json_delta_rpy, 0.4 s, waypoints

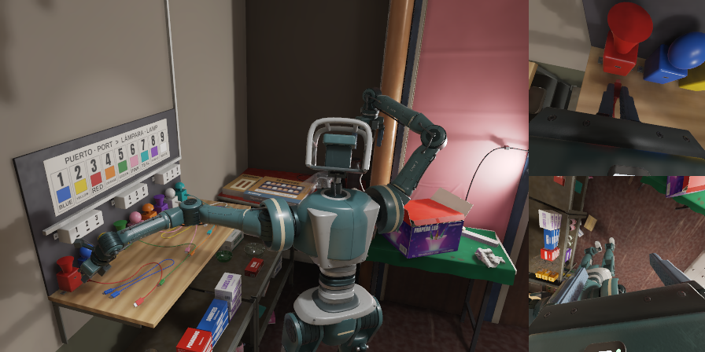R 303 -285 415, 0 0 -100, 0 -100 0, 110. L 196 852 55, 38 50 -78, 81 -59 1, 12. Base. Camera -984 572 827, 89 -28 -35, -30 -96 0

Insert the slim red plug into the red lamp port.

{"right": {"position": {"x": 0.1, "y": -1.0, "z": -1.0}}, "left": {"position": {"x": 5.4, "y": 5.3, "z": -0.5}, "rotation": {"roll": 0.3, "pitch": 0.0, "yaw": 0.1}, "grip": 0.00}, "base": {"forward": 0.2, "left": -0.4, "turn_left": 0.0}}
